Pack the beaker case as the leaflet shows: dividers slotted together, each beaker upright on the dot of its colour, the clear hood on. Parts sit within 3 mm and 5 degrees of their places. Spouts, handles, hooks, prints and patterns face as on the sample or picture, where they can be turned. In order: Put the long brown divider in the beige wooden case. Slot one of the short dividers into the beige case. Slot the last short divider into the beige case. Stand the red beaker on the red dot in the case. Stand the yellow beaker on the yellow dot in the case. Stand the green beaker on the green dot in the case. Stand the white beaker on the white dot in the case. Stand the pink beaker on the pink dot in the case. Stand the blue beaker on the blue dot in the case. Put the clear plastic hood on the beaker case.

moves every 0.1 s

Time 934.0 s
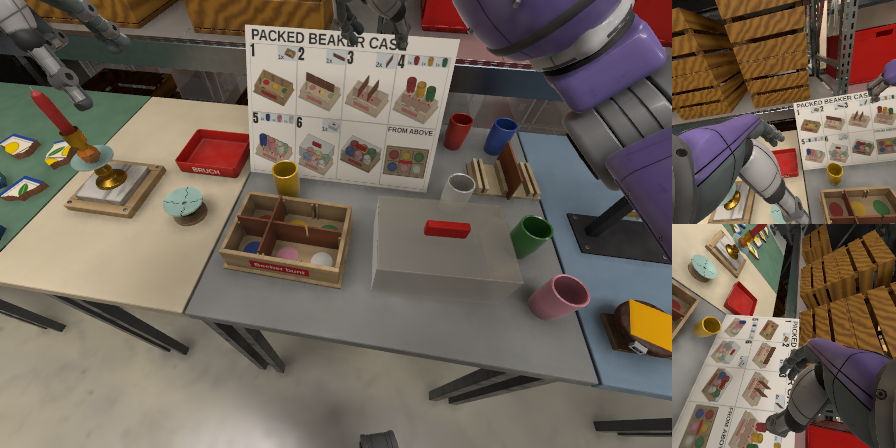C554 R513549363538584538422507562063t515508624i524586626m506585625r490540566e570547306 L433544330538592509511506401096t515512623i523394624m506394625r490460566e381540247 E490554

B506492484
B511484467
B517477451
B520471440
B522469436
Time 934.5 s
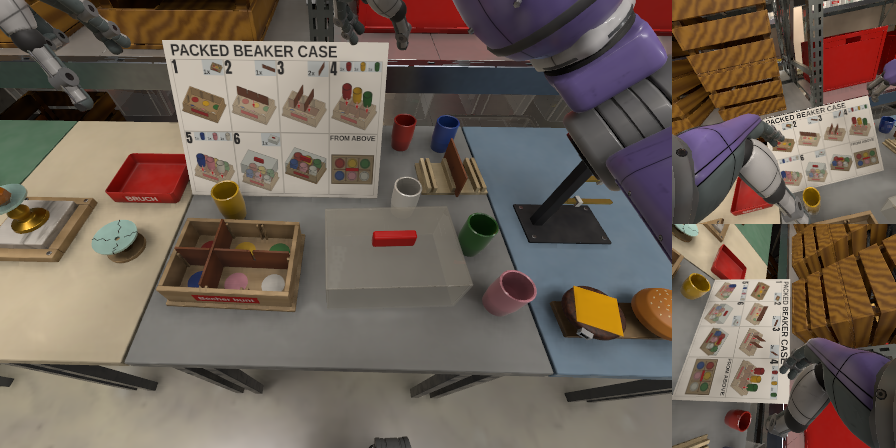C554 R514549363538584538422507562063t515508624i524586626m506585625r490540566e567547306 L433545330538592509510505401096t515512623i523394624m506394625r490460566e379540242 E490554

B522468435
B520471439
B517476449
R499499498 B513482462
B507490479
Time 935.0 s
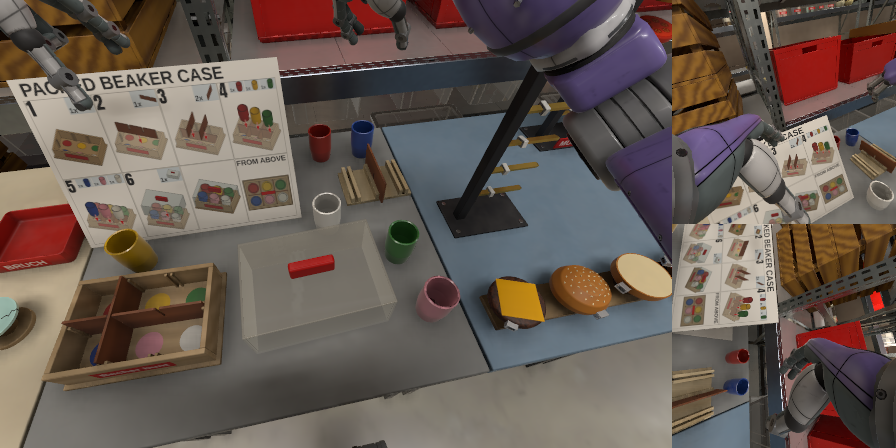C554 R513549363538584538422507562063t515508624i524586626m506585625r490540566e569547305 L433544330538592509511505401096t515512623i523394624m506394625r490460566e380540245 E490554

hold
hold
hold
hold
hold
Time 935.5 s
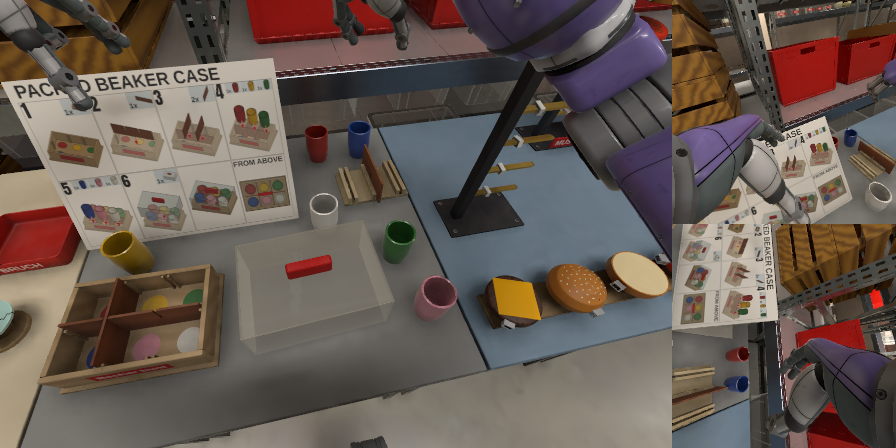C554 R513549363538584538422507562063t515508624i524586626m506585625r490540566e570547306 L433544330538592509511506401096t515512623i523394624m506394625r490460566e381540247 E490554

hold
hold
L505503502500503502500t500497501i500506501m500503500
L513508505500507504500t500492501i500511501m500508500
L524515509499511506500t500488501i501514501m500512500
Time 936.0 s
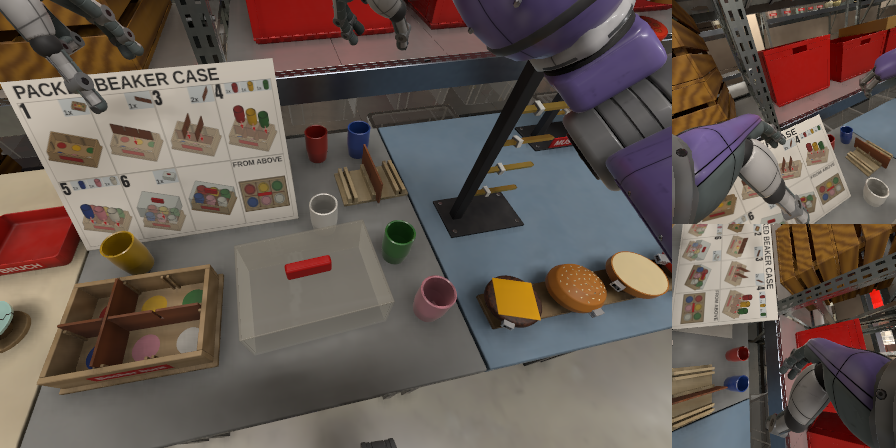C554 R514549363538584538422507562063t515508624i524586626m506585625r490540566e570547306 L436547332535594507503506400090t515506624i523404626m506400625r490460566e382541249 E490554

L533522512499514507500t500489500i501512500m500512500
L539526515500515508500t500489500i500511500m500512500
L541527515501515509500t500488500i500511500m500512500
L543528515502516509500t500486500i500511500m500512500
L544529516502516509500t500488500i500512500m500512500
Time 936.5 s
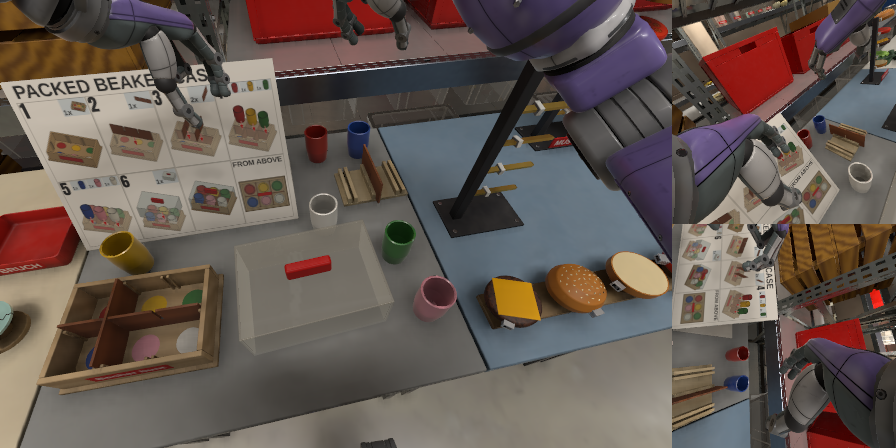C554 R514549363538584538422507562063t515508624i524586626m506585625r490540566e570547306 L458562339520598499473504404051t515487624i524422626m506419625r490460566e393546265 E490554

L545529516502516509500t500490500i500512500m500512500e527507527
L544528515503516508500t500491500i500512500m500512500e528506525
L543529514504516508500t500491500i500506500m501511500e530508523
L543529514504516508500t500490500i500505500m501505500e532509522
L543528514505516508500t500496500i500502500m500504500e533508520
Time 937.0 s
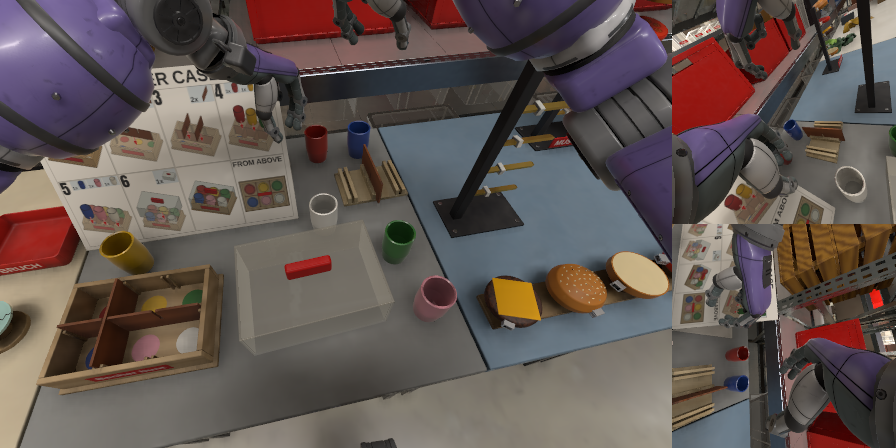C554 R514549363538584538422507562063t515508624i524586626m506585625r490540566e570547306 L481577348504600501445503417022t515472625i524436626m507435625r490460566e410550279 E490554

L542528514505516507500t500496500e533507517
L540527513505516507500t500497499i499503499m500503499
L540528513506516507500t500498500i500500499m500501500
L539527513507516507500
L535525511507516506500i500499500m500499500
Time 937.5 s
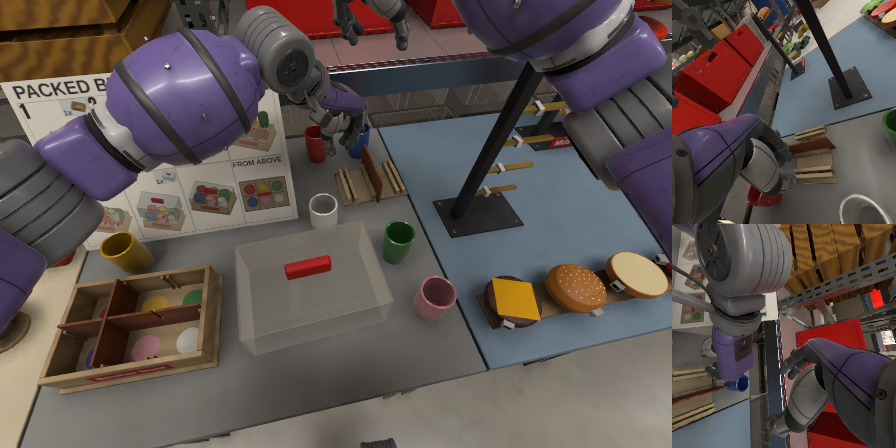C554 R513549363538584538422507562063t515508624i524586626m506585625r490540566e570547306 L502592355492599512422501438018t515470624i524437625m506437625r490460566e429554287 E490554

L533523510507516505500
L531522510508516505500
L528521508508516505500
L523518507508515504500
L518515505508515503500
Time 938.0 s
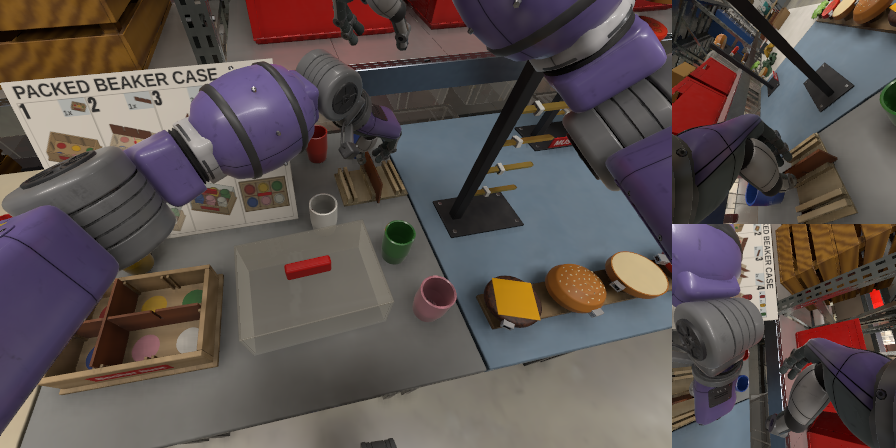C554 R513549363538584538422507562063t515508624i524586626m506585625r490540566e570547306 L517603360489595529407500464018t515470625i523437625m506436625r490460566e445557289 E490554

L512511503508514503500
L507507502506511502500
L503504501503507501500
hold
L500500499501501500500
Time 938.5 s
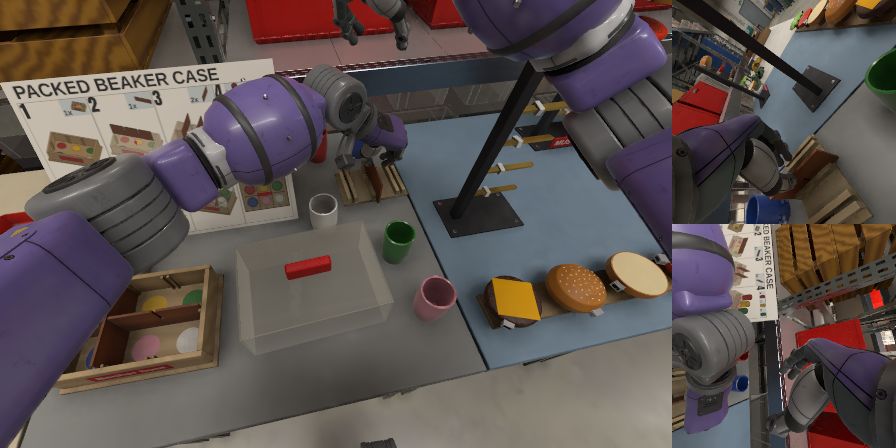C554 R513549363538584538422507562063t515508624i524586626m506585625r490540566e570547306 L520606362491592537403500478018t515470625i523437625m506436625r490460566e448559289 E490554

hold
hold
hold
L499506500499499500500
L499512500
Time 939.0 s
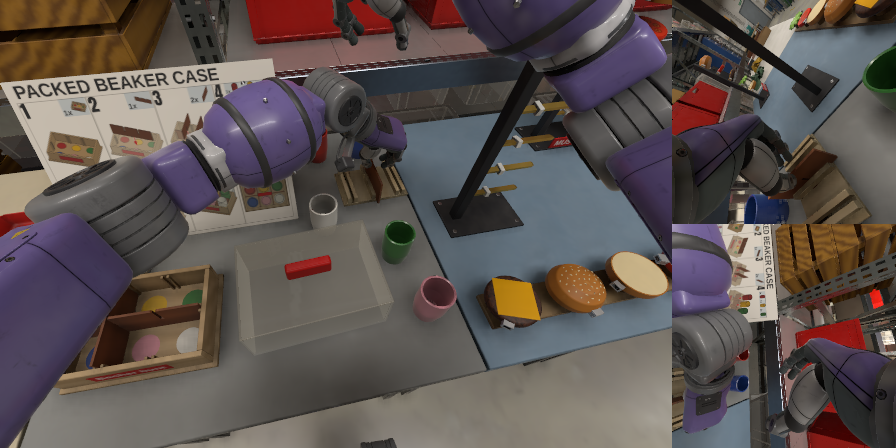C554 R514549363538584538422507562063t515508624i524586626m506585625r490540566e570547306 L520608361491592537403500477018t515470625i523437625m506436625r490460566e447560289 E490554

L500515499
L500513499t500497500i500501500m500502500
L500510500t500494500i500503500m500504500
L500506501i500503500m500504500
Lt500495500i500504500m500505500
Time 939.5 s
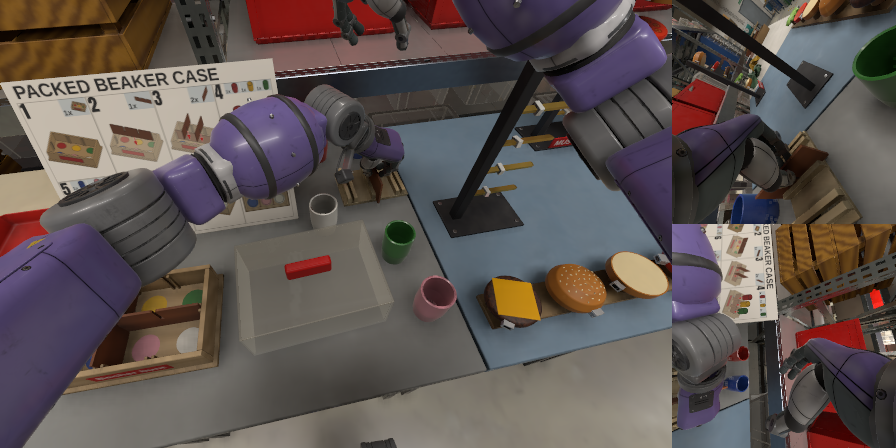C554 R514549363538584538422507562063t515508624i524586626m506585625r490540566e570547306 L520613361491592537403500477010t515465625i523440625m506440625r490460566e449562288 E490554

Lt500495500i500504500m500505500
Lt500495500i500504500m500505500
Lt500495500i500504500m500505500
Lt500500499i500504501m500501500
Lt500500499i500504500m500499499
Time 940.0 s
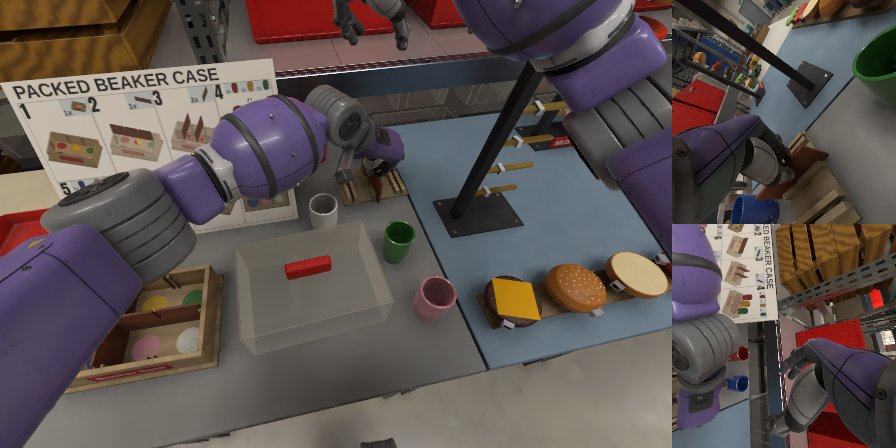C554 R514549363538584538422507562063t515508624i524586626m506585625r490540566e570547306 L520613361491592537403500477002t515462625i524445626m507445626r490460566e449562288 E490554

Lt500493498i500501499m500503499
Lt501485495i499503497m499507497r500500498
Lt502479492i498506496m499509496r500500497
Lt502480492i498509496m499510495r500500497
L500498500t502481493r500500497e498496502
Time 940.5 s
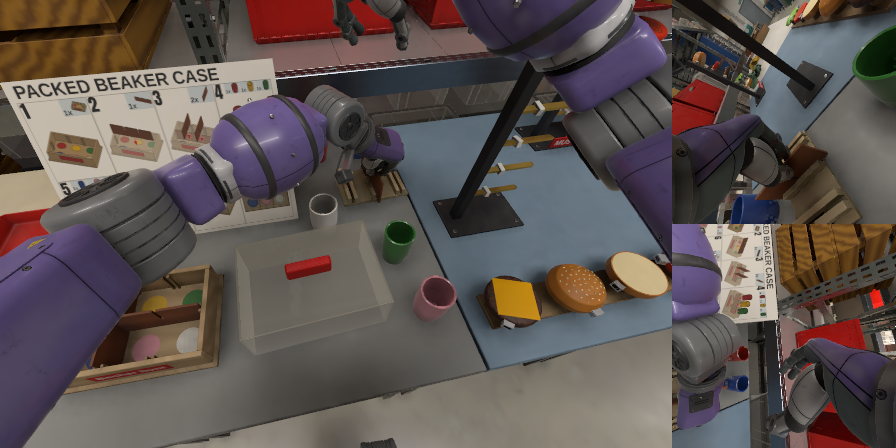C554 R514549363538584538422507562063t515508624i524586626m506585625r490540566e570547306 L520613361491592537403500477000t515459624i524445625m506445625r490460563e449562288 E490554

L500489500r500500497
L499478499r500500497
L494469494r500499497
L487464488500501500500
L476468478500501499500r500499497
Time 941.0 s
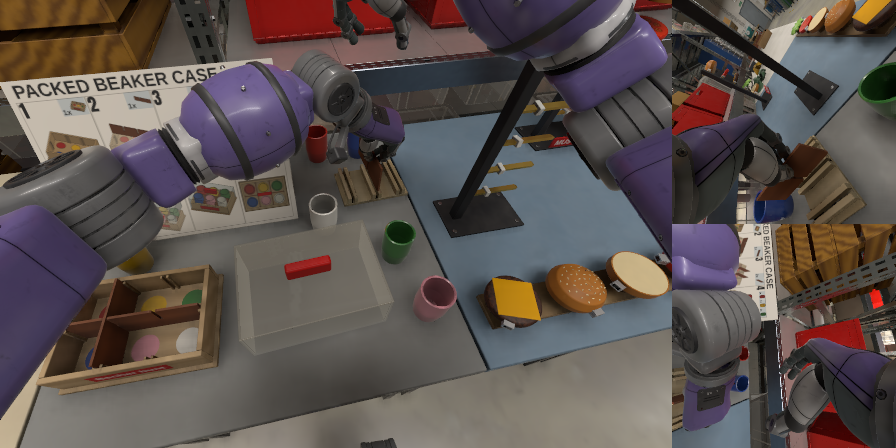C554 R514549363538584538422507562063t515508624i524586626m506585625r490540566e570547306 L516599357492592538402500478000t515459624i524445625m506445625r490459558e442557289 E490554

L466474470500501499500
L461483465e447496484
L460488463499501500500m499511495r500499499
L460491463499502500500
L460494463
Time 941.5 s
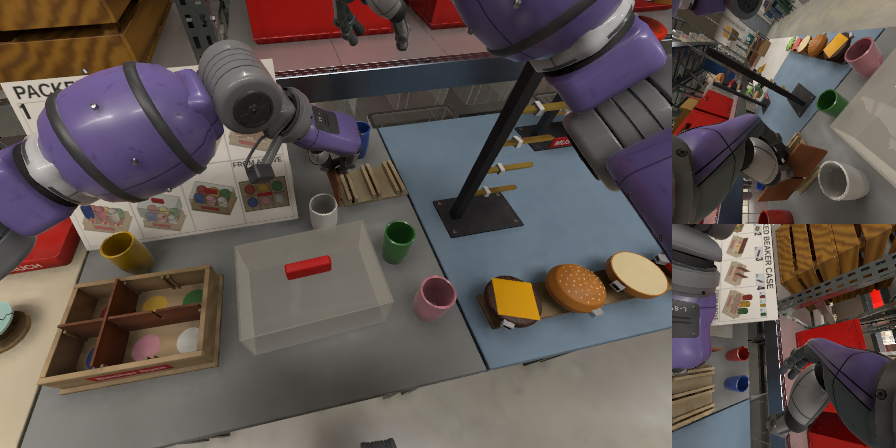C554 R514549363538584538422507562063t515508624i524586626m506585625r490540566e570547306 L495591338493592538402501480000t515459624i524445625m506446626r490457556e415556280 E490554

L459494463499501499500
L459496463
L458497462
L459497462499501500500
L458497462e462487454
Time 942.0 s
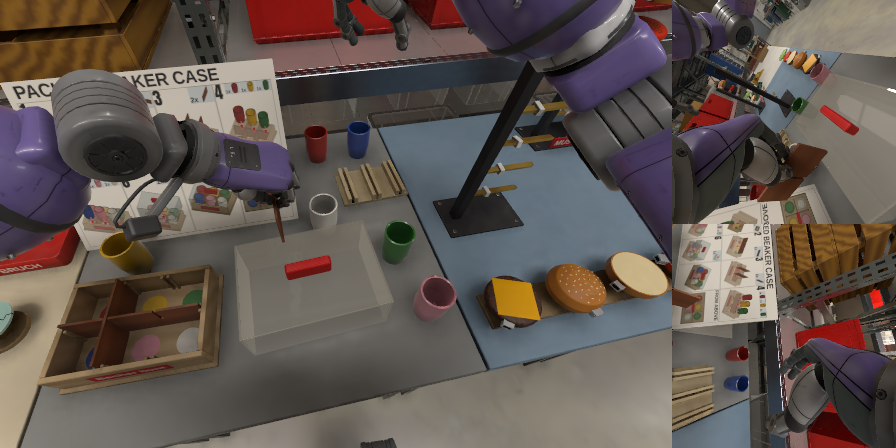C554 R514549363538584538422507562063t515508624i524586626m506585625r490540566e570547306 L473588318495592538402502481000t515459624i524445625m506446626r490457556e392554260 E490554

L459499463500501500500
L458500463
L458500462499501500500
L459501462
L459502463499501499500
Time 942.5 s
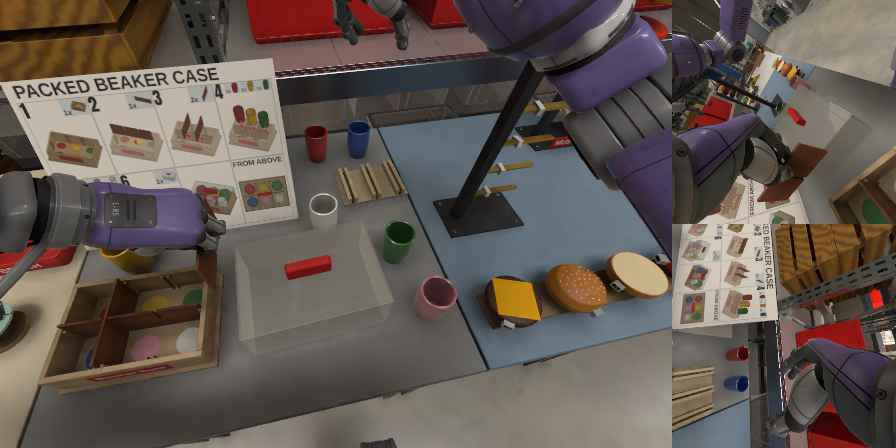C554 R514549363538584538422507562063t515508624i524586626m506585625r490540566e570547306 L451588298496592539402503483000t515459624i524445625m506446626r490457556e376544230 E490554

L459503463
L459505464500501500500
L463510467
L469515473
L480518483
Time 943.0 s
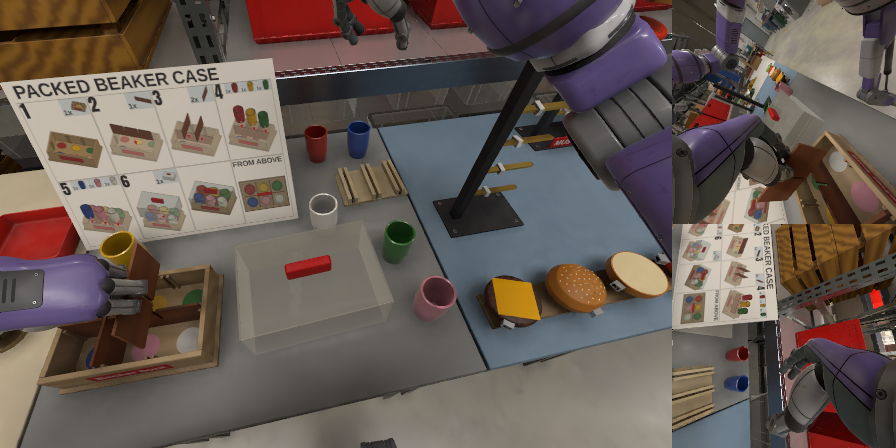C554 R514549363538584538422507562063t515508624i524586626m506585625r490540566e570547306 L431593280497592539401503484000t515459624i524445625m506446626r490457556e376528199 E490554

L491517493t502482493m500511494
L498511498
hold
L500500500
hold
hold
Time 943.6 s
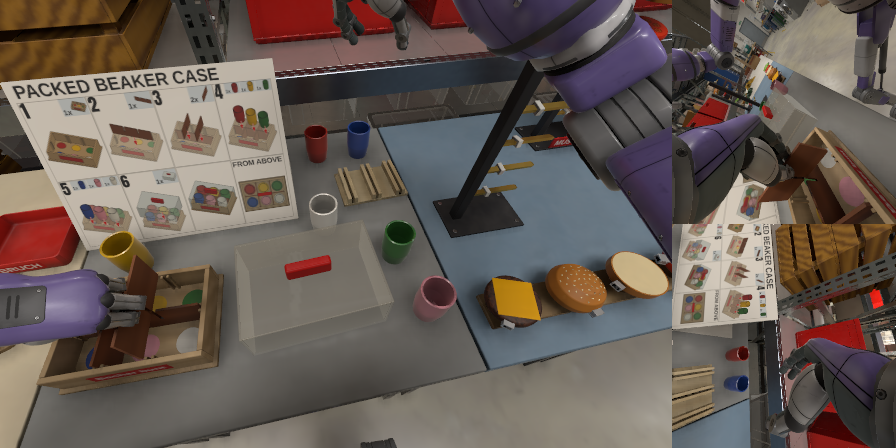C554 R514549363538584538422507562063t515508624i524586626m506585625r490540566e570547306 L430597279497592538401503484000t516459625i524445625m508446625r490457556e376527198 E490554

L500501502502503502500
L501501503504505505500
L501501502503504504500
L501500500
hold
hold
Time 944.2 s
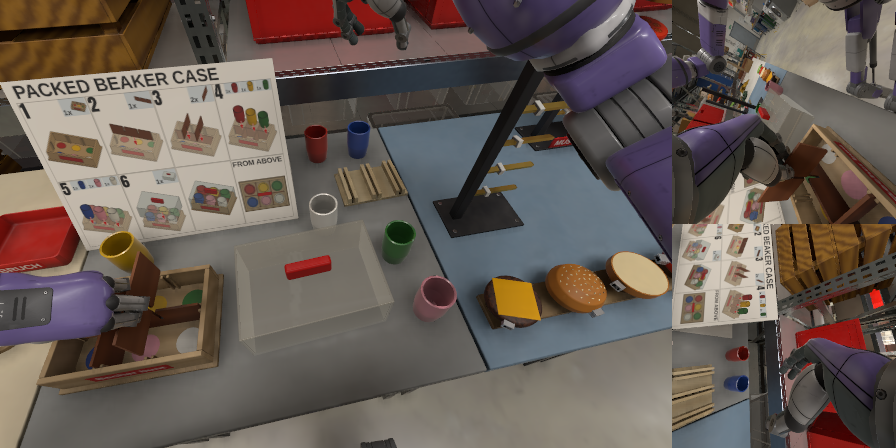C554 R514549363538584538422507562063t515508624i524586626m506585625r490540566e570547306 L431597280494590542401499489000t516459625i524445625m508446625r490457556e376527199 E490554

hold
L500500502498500499500
L499499504494500499500
L499500504493500499500t501482493i498508497m497512493
L500503502
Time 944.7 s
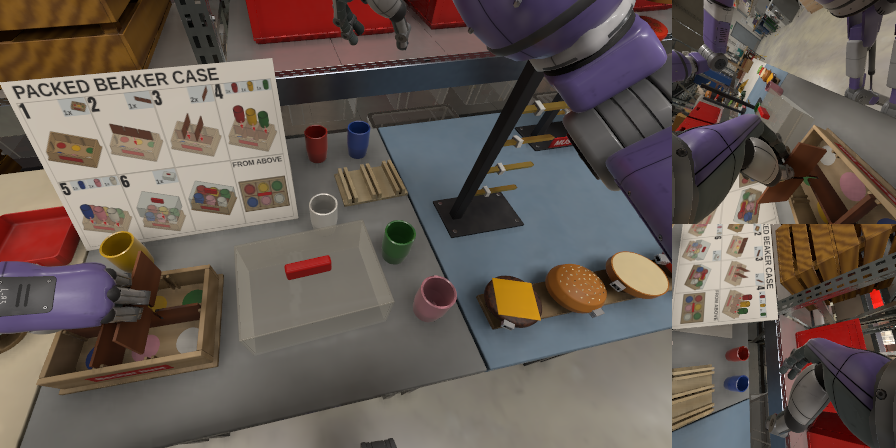C554 R514549363538584538422507562063t515508624i524586626m506585625r490540566e570547306 L431597281496593536401500489000t516459624i524444625m506446625r490457556e375530202 E490554

L500504500
L500505499
L500505499
L500505500
L500505500
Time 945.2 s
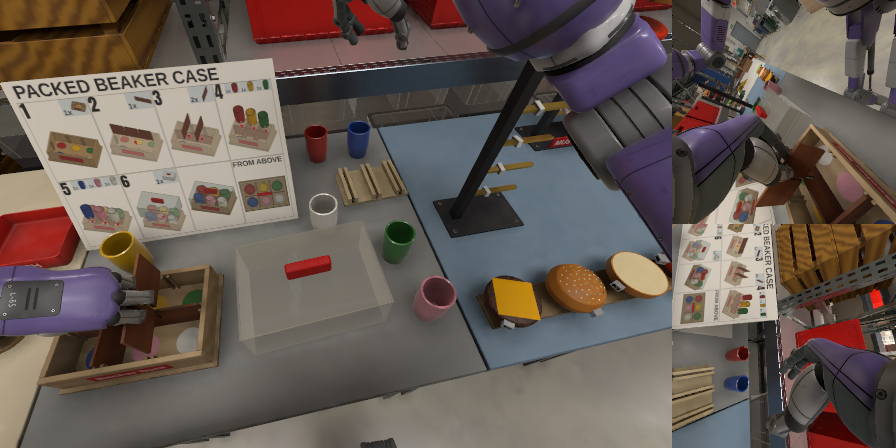C554 R514549363538584538422507562063t515508624i524586626m506585625r490540566e570547306 L430599281496593536401499489000t515459624i523444625m505447624r490457556e375530203 E490554

L500505500
L500504501
L500504502
L500504501
L500504500
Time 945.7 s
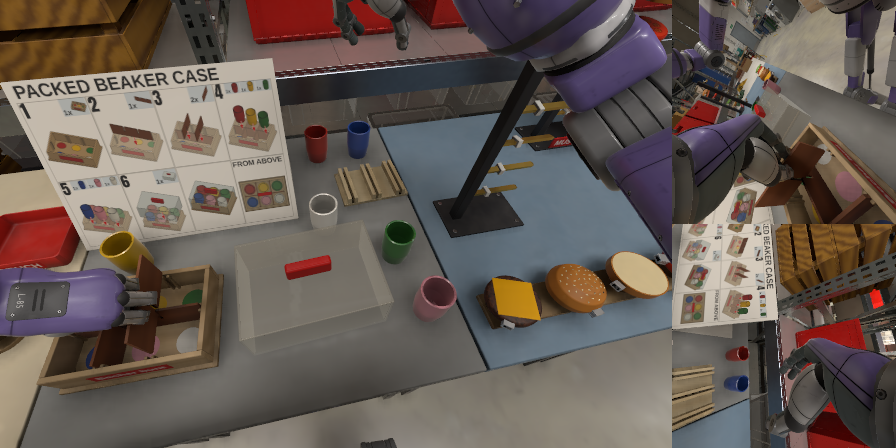C554 R514549363538584538422507562063t515508624i524586626m506585625r490540566e570547306 L430601281496593536401500489000t515459624i523444625m505447624r490457556e375531203 E490554

L500504500501500500500t500483493i498510496
L500505499502500500500
L500505498503500501500
L500504497
L500504498501500500500
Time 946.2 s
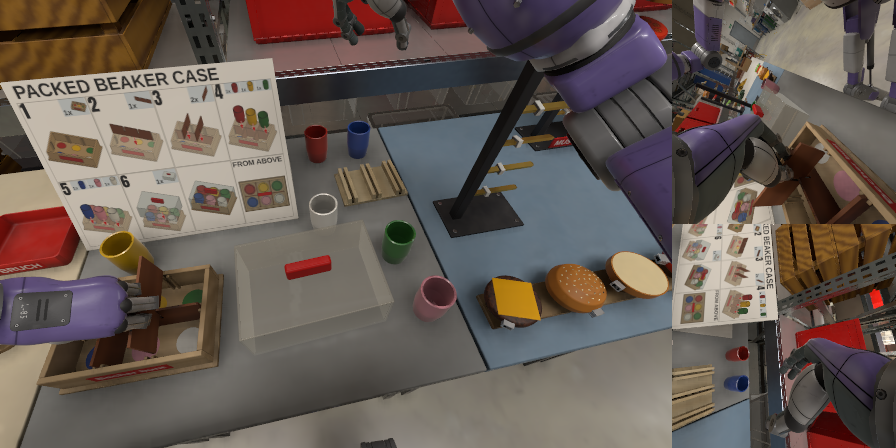C554 R514549363538584538422507562063t515508624i524586626m506585625r490540566e570547306 L431602281495592539401499489000t515460624i523445625m505447624r490457556e375530202 E490554

L500504499501500500500
L500504500502500500500
L500505499
hold
L499503500
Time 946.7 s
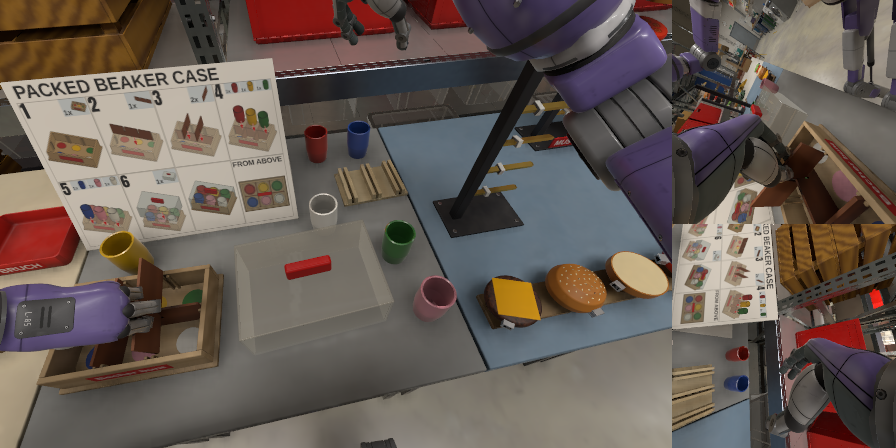C554 R514549363538584538422507562063t515508624i524586626m506585625r490540566e570547306 L431604280495591541401499489000t515460624i523445625m505447624r490457556e375530202 E490554

L499502500500499500500
Lm501510495
L500502500500500500500
hold
L500500500499501501500m499509496
